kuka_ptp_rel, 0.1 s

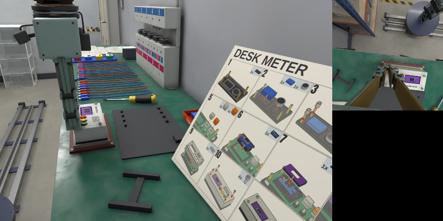R joints -14 39 110 0 30 144, 730 174 79, 0 0 -100, -76 65 0, 8. Torso joints 146. Base. Camera 1214 -178 346, -48 79 -40, 85 52 1

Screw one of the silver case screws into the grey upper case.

GRIP(15.1)
